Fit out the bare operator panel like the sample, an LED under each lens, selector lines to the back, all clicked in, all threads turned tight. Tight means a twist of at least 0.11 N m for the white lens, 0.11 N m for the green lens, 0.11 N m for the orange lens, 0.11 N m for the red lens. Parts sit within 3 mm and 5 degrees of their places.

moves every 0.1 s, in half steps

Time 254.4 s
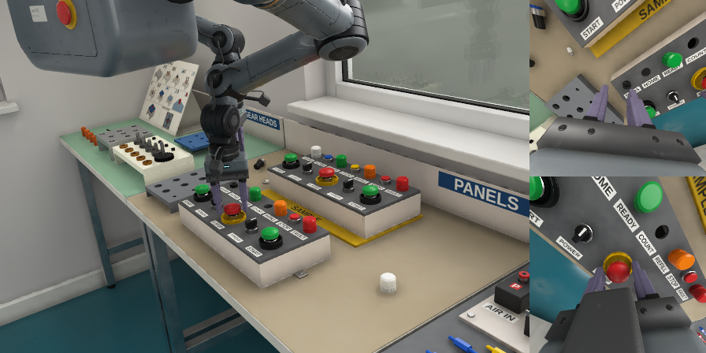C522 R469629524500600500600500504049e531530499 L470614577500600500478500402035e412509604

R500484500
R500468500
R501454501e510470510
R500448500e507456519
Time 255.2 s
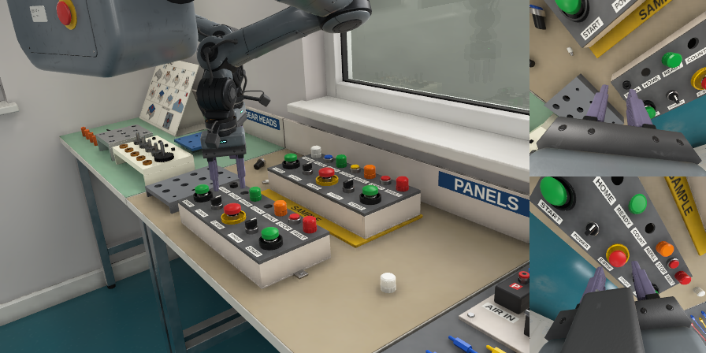C522 R469614524500600500600500504049e533518504 L470614577500600500478500402035e412509604

hold
hold
R501500501 B500501499
B504508490
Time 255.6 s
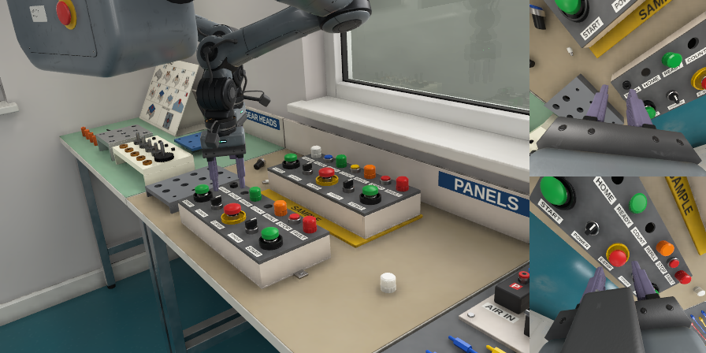C522 R469614524500600500600500504049e533518504 L471614577500600500478500403035e412509604

B512519475
B521532459
B527541449
B529544444
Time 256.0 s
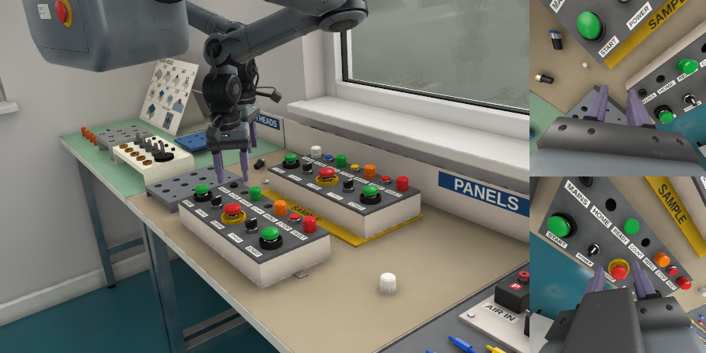C522 R471614536500600500600500491049e533518506 L480614589500600500465500406035e423509620

B528541446
B523534455
B515524470
B507511487
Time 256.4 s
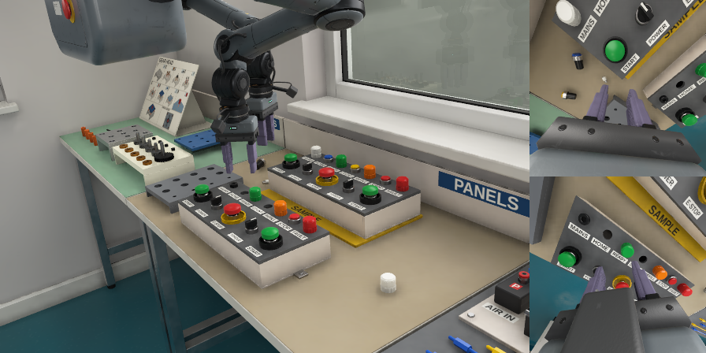C522 R475614547500600500598500479049e532518510 L490614598500600500454500411035e439509638

hold
hold
hold
hold
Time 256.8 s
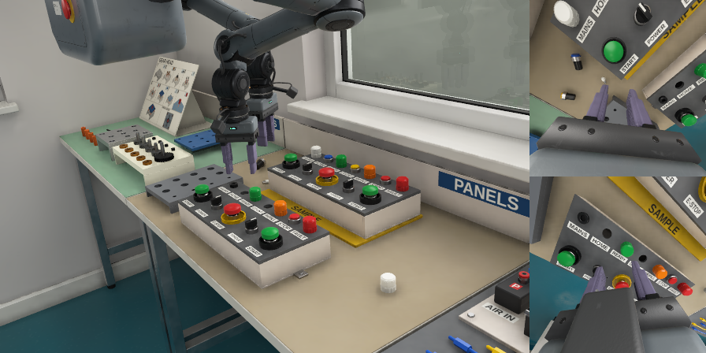C522 R475614546500600500598500479049e532518511 L490614597500600500454500411035e440509638

hold
hold
L508502517500498500504
L518506536500494500500
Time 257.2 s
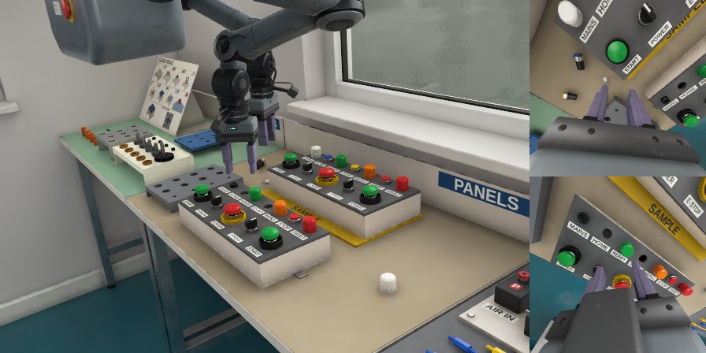C522 R475614546500600500598500479049e532518511 L491615600500600500455500411035e440509638

L527512554500490500500
L533522563500488500500
L534536567500488500500
L535546566500488500500
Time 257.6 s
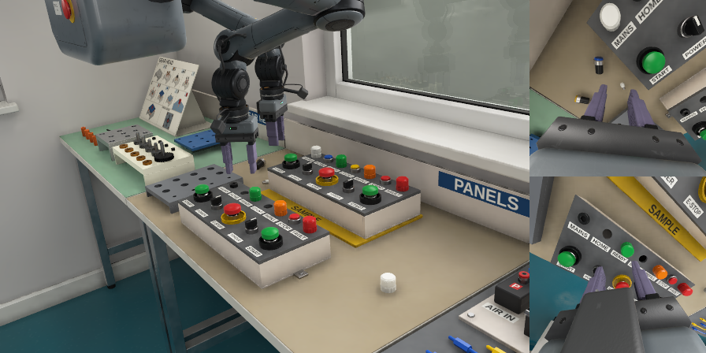C522 R475614546500600500598500479049e532518511 L497619612500600500462500407039e440511638

L530554557500488500500
L524558549500488500500
L516552534501490499500
L511540523501494499500
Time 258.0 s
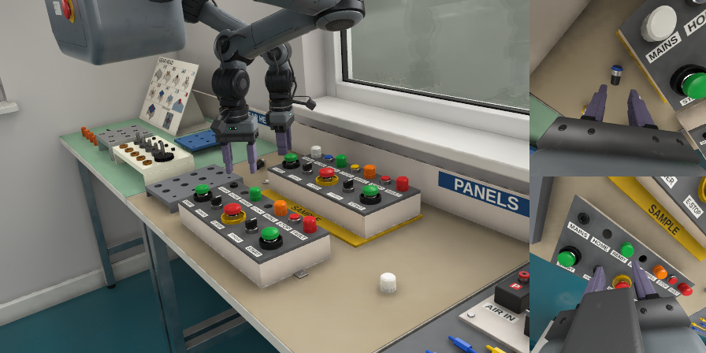C522 R475614546500600500598500479049e532518511 L503632623500600500471500404039e444518633

L505522511
L503506503500498500500
hold
hold
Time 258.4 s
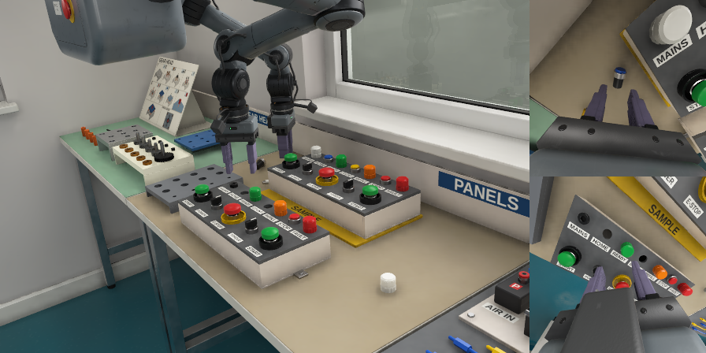C522 R475614546500600500598500479049e532518511 L503634624499600500472500404039e446519632

L497516500
L497532500
L497546497500498497500
L499552499
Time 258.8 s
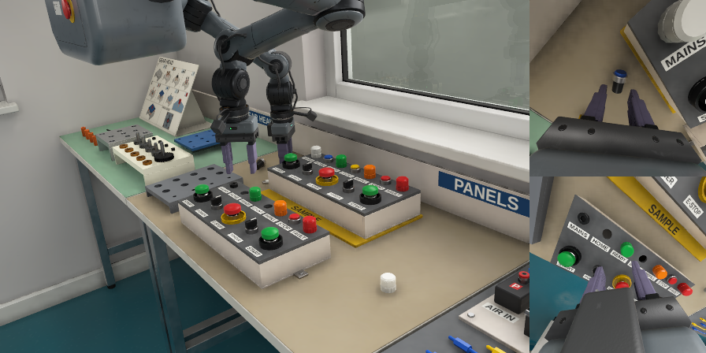C522 R475614546500600500598500479049e532518511 L503642624500600500473500404039e446523630

L500550500500500500500
L500542500500500500462
L501526499
L499514501
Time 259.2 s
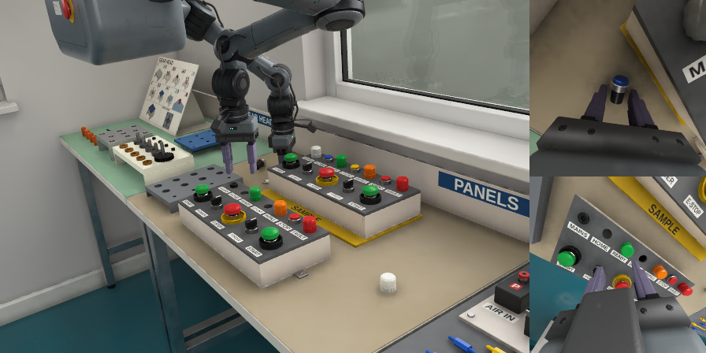C522 R475614546500600500598500479049e532518511 L503649624500600500473500404039e448529625

hold
hold
L500500500
hold
hold
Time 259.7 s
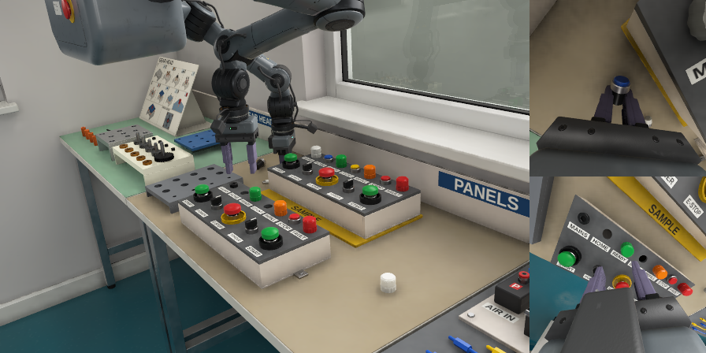C522 R475614546500600500598500479049e532518511 L503650624500600500473500404020e448529625

hold
R513484505505504511494 L500476500
R525468509509510521500 L500452500
R539460515512512527500 L506438500
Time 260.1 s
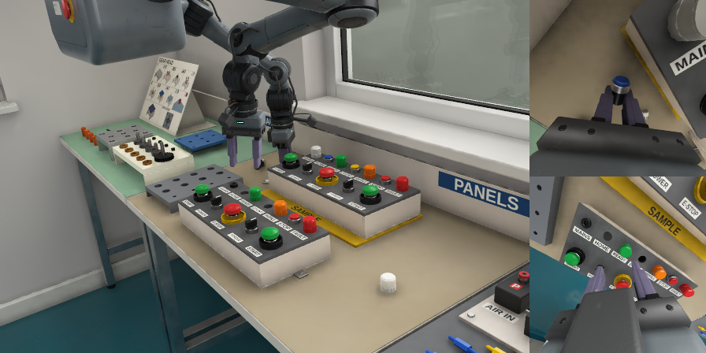C522 R478610548490599505596511475049e538517504 L503643624501600500473500404020e447526628

R541460516513512531500 L500434497500502500500
R541462514513514531500 L497424486495504491500
R544464514513514531500 L496416467489506480500
R545468515512512533500 L490424446486506474500
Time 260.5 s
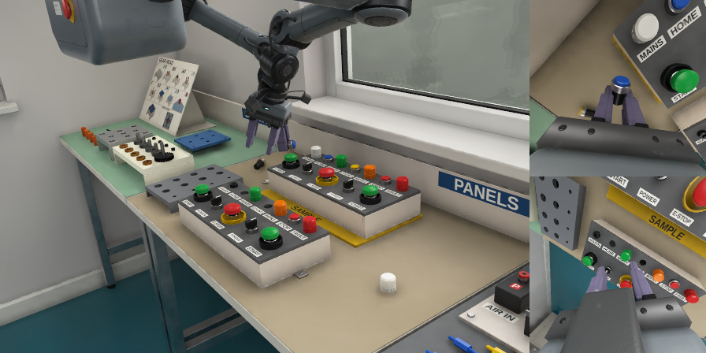C522 R488601551468593517587536468043e548515482 L502626619511599495470499405020e438516637

R548470515509512533500 L486438422485508473500e426474538
R551474518509512533500 L484452405485508470500e430486528
R545484524509512533500 L481462399485508470500
R518508522507508524500 L477472398485508470500
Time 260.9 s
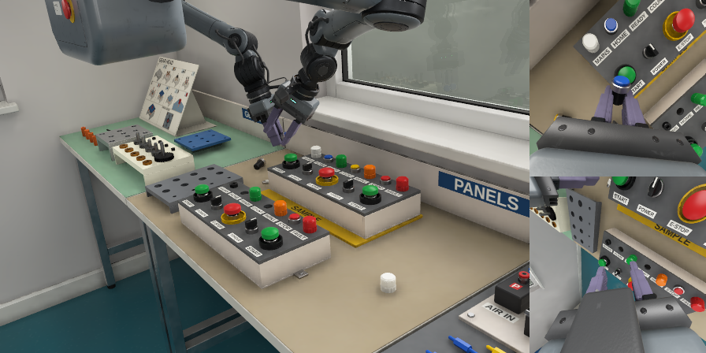C522 R498597556448581527573558464043e550516469 L498616599532593484463496407020e422513644

R490528518504504513500e493522507 L477478398488508470500
R483522511 L477484398488508470500
R494508503 L478486396487508469500
R503500500500502500500 L480490398488506467500
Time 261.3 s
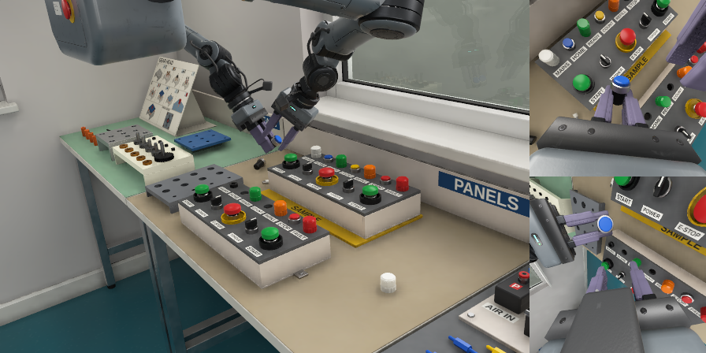C522 R496600557445579528570561464043e549519470 L494612579549584475458497409020e412519644

R501500499 L478496405491506470500
L482500420492506477500
L487502440493504481500
R501500501 L494500467
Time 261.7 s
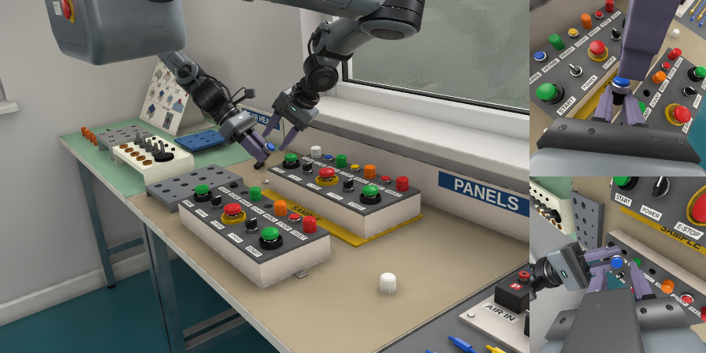C522 R496600557446579528570561464043e549519469 L490612560562571468454500411020e407529641

L497500491499500496500
L501500501
hold
hold
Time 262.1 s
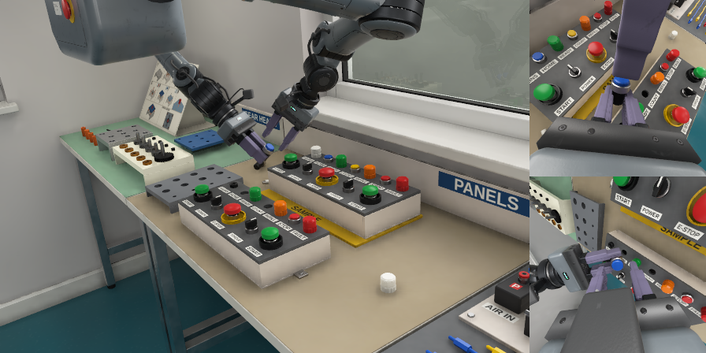C522 R496600557446579528570561464043e549519469 L490612560563570468454500411020e406530640

R494508503
R489514505 L500500500
R487516507499500499500
R489516505
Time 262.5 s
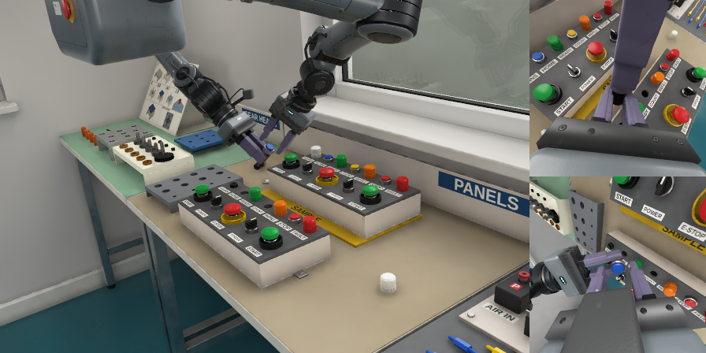C522 R494603559446579528570561463043e548521471 L490612560563571468454500411020e406530640

R490514507
R491512505500500500460
R493510504500500500460
R494508503500500500460
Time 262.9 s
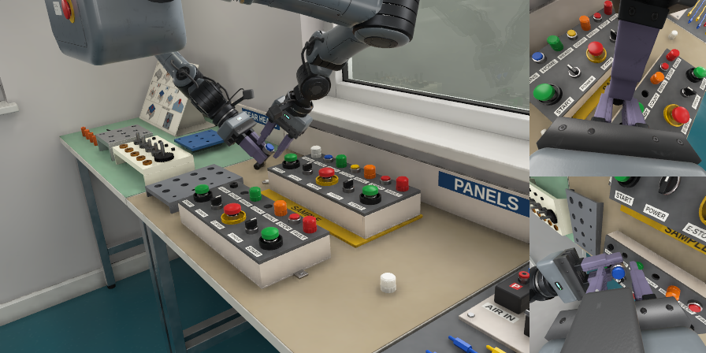C522 R492606560446579528570561463043e547522473 L490612560563571468454500411020e406530640

hold
R500502500
R500500500500500500470
R500500500
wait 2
L500500500500500500514
hold
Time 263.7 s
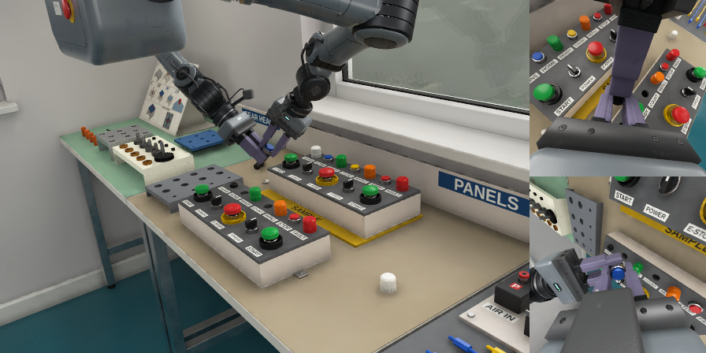C522 R492606560446580528570561463027e547523473 L490612560563571468454500411020e406530640

hold
hold
hold
hold
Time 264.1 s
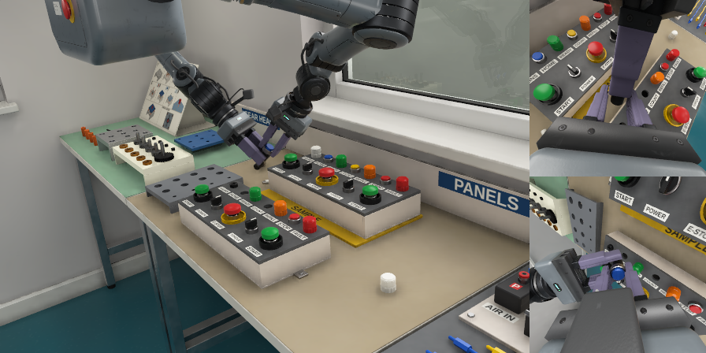C522 R492606560446580528570561463027e547523473 L490612560563571468454500411034e406530640

L493490504e497488506
L477474511
R490502501500496494500 L467466523500498503491
R476506501498492483500 L461466534498496510500
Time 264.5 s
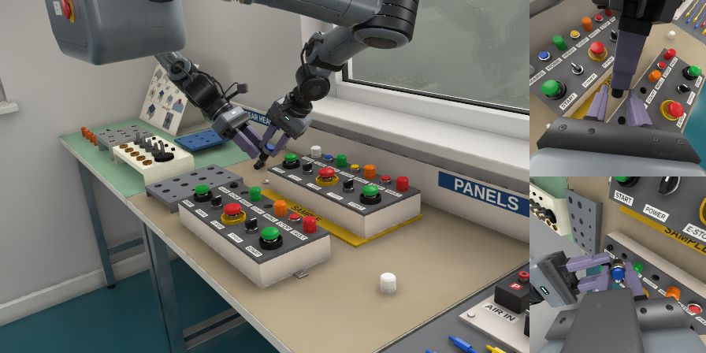C522 R492606560446580528571560463027e547523474 L487608562563571468455500411034e402525642

R466510502495490474500 L469478549498492518500
R465520495491486470500 L489500569499484525500
R462534481487480469500 L505518589502478528500
R455542468482474470500 L517528605508472528500
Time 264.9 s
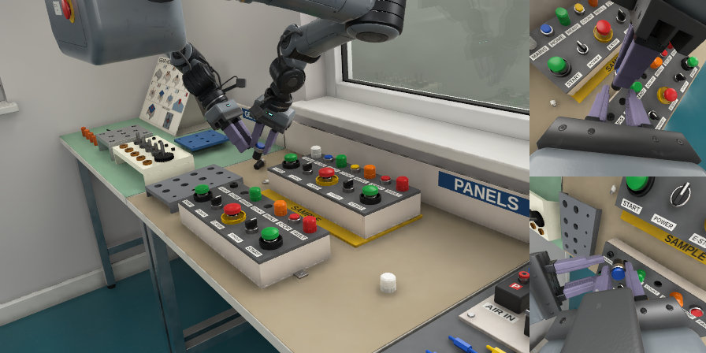C522 R486607566465590527583543465028e545521486 L479608569548581467459488409032e400518645

R447546454477470473500e467494587 L526536619512466527500
R501498499501500501500e502500496 L501498499500500497500
hold
R502494482497494508500 L507492487502496493500
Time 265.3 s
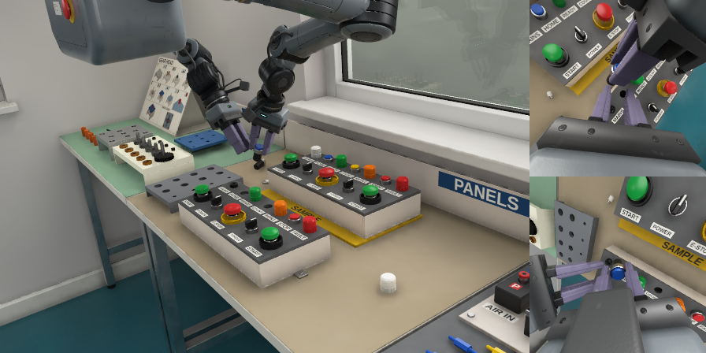C522 R485609567470592527586538465027e544521489 L477609570543583465459483410025e401517645

hold
hold
R500500497
L501498499
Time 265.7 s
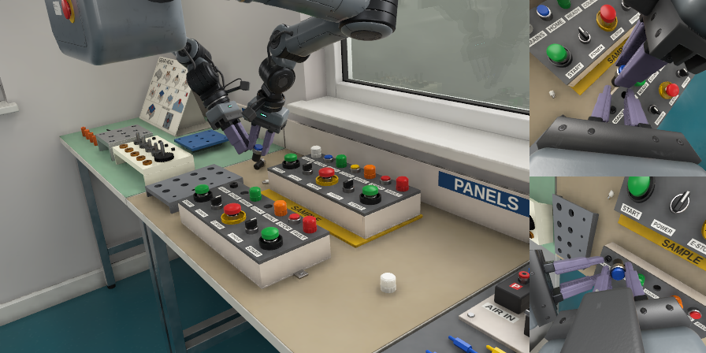C522 R485608567470592526586537465027e543521489 L477609571543584467461484409026e401517645

L493482507
L483464517
L477460528501496504500
L479466539503492511500
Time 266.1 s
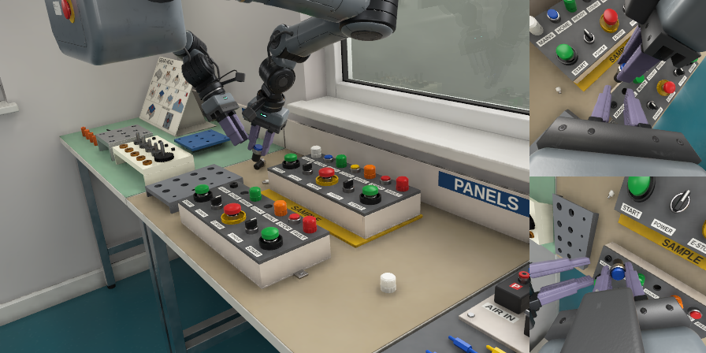C522 R485609567470592526586538465027e543521489 L474603575543584468463485408025e395513646

L497496555504488518500
R499500499499500499500 L513532568507482524500
R485506493495494491500 L520552567506478527500
R469514485489486483500 L521558563508478526500
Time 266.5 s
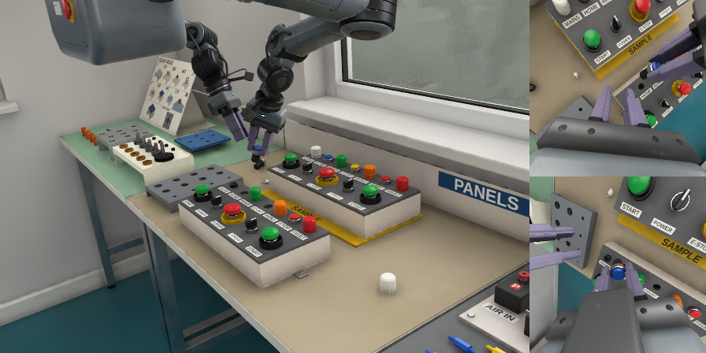C522 R484609566472593524588535466027e543521492 L476607588532592476478483404025e400511647

R464524482486482477500 L520564558509478524500e569514494
R467532479485482476500 L519568554509476524500
R472538480484482477500 L519570551512476524500
R476542484484482477500 L514572547512476524500
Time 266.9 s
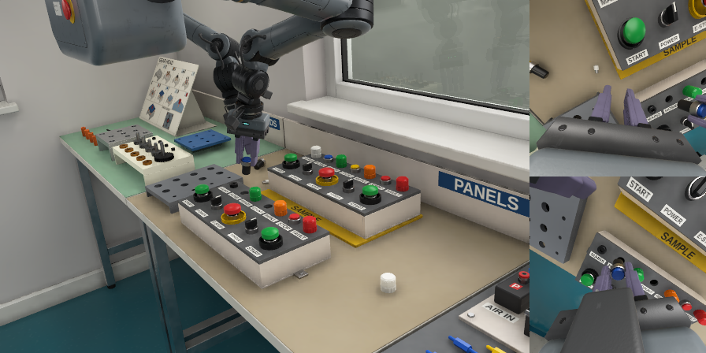C522 R477616562487599511596516476027e535522506 L480622600518598488498488401025e415515645

R482544487484482477500 L512574541512476521500
R486542488485484481500 L510574537514478520500
R492524494490490490500 L506566527514482517500
L505550517510484513500
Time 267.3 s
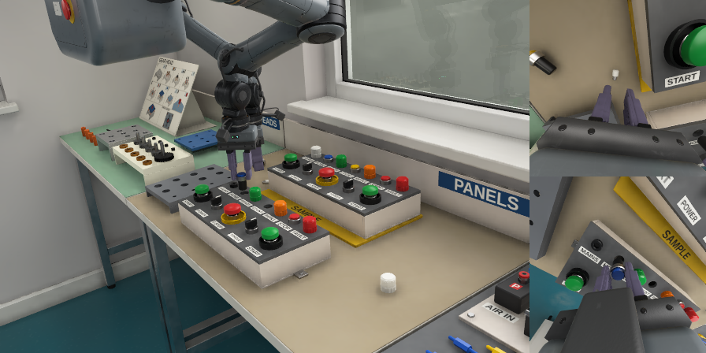C522 R473624560499600500599501486027e524524517 L482638608503600499515498401025e428523639

R501500499 L501528510
R500500500500500500500 L501508504503498503500
hold
hold
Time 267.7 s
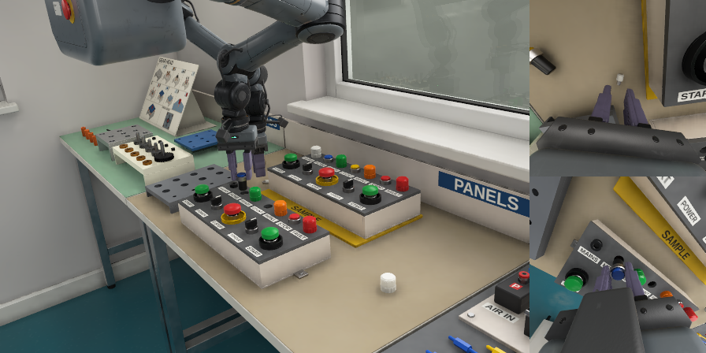C522 R473624560499600499599500487027e524524517 L482642609500600501519501402025e432526637

hold
hold
R501506501
R503514500
R501516501e494502503
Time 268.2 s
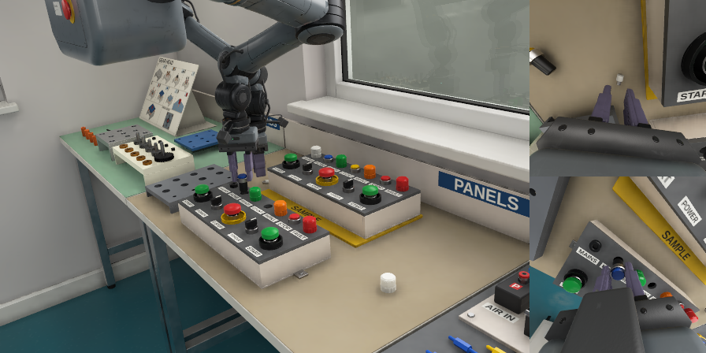C522 R474625560499600499599500487027e524525517 L482642609500600501519501402025e432526637

R501516501
R500518500
R500522500
R499522501
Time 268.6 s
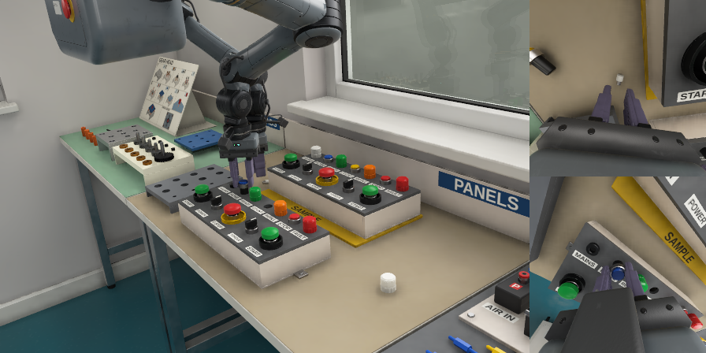C522 R474629560499600499599500487027e523526517 L482642609500600501519501402025e432525636

R500522500
R500522500
R500522500
R500522500
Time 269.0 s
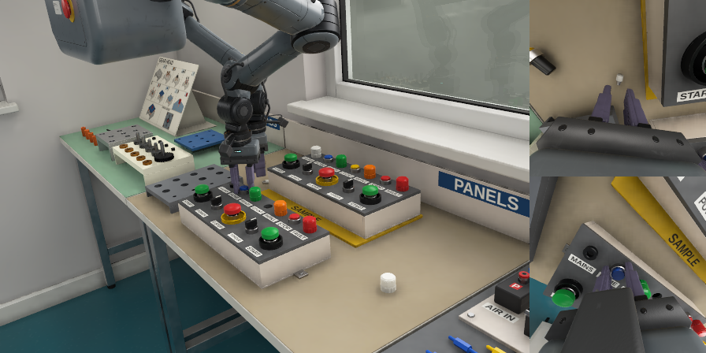C522 R474633560500600499599500487028e521529517 L482642609500600501519501402025e432525636

R500528500 L499500501
R500530500
hold
hold
